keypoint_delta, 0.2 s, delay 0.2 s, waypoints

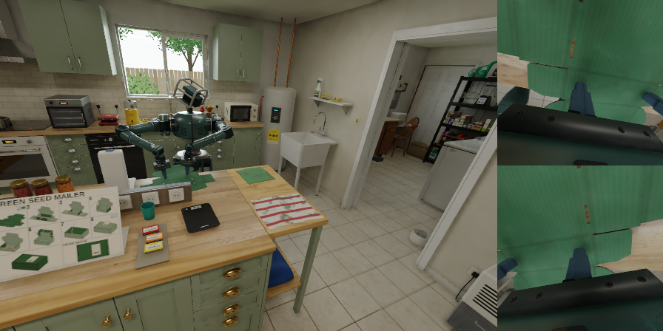R -565 746 1346, 11 99 7, -87 13 -48, 0. L -427 746 1421, -12 99 -6, -87 -14 -47, 0. Base. Camera 770, 3 42 91, 100 -6 0

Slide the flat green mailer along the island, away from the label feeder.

R500513499503500502495500499 L500512500 B500500500
